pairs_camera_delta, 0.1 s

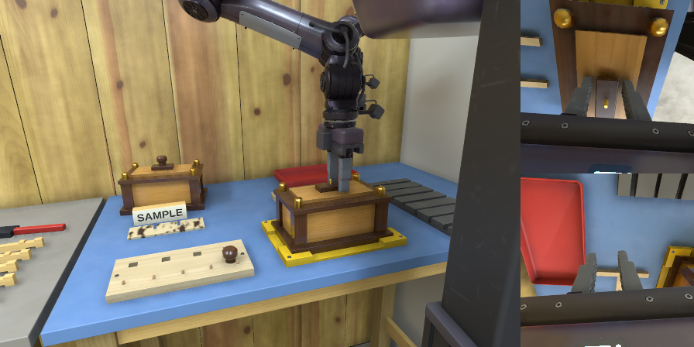R 248 -110 949, 4 96 29, 39 25 -88, 27. L 166 19 696, 4 96 29, 25 27 -93, 38. Base. Camera 351, -4 -96 -29

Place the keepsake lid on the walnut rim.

R: position x=+0 y=+0 z=+0 | L: position x=+0 y=+0 z=+0 rotation rx=+0.2 ry=+0.0 rz=+0.0 grip=+6 | base forward=+0 left=+0 turn_left=+0.0
